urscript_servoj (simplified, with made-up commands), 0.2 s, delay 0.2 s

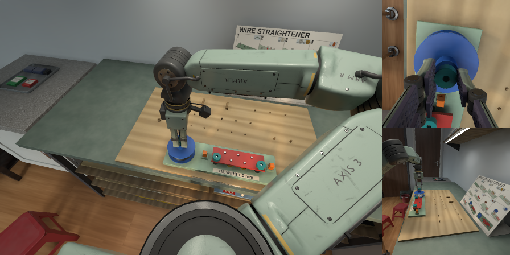R joints 51 114 -79 134 -66 81 166, 535 115 873, 0 -1 -100, 99 12 0, 26. Torso joints 592. Base. Camera 230 16 1316, 62 13 -77, 21 -98 0
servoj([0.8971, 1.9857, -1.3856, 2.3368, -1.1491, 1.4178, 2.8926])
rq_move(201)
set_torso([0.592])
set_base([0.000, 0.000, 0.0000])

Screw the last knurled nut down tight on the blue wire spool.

servoj([0.8694, 1.8777, -1.3487, 2.3326, -1.1951, 1.5190, 2.2676])
rq_move(185)
set_base([0.000, 0.000, 0.0002])
